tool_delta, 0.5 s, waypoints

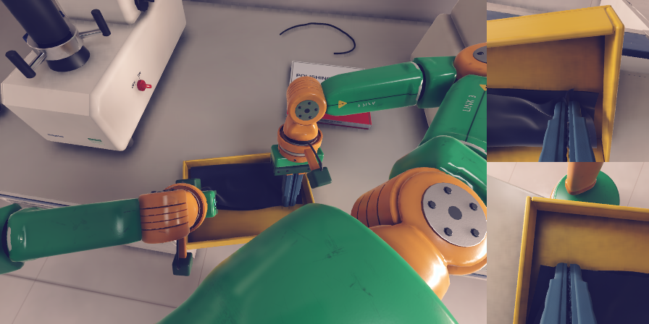R 93 473 182, 3 96 -28, -99 -1 -12, 2. L -80 472 184, 4 90 43, -100 7 -6, 2. Camera 1299, 0 87 50, 100 0 0

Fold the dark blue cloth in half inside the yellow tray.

R500490501500500500520 L500510501500500500517
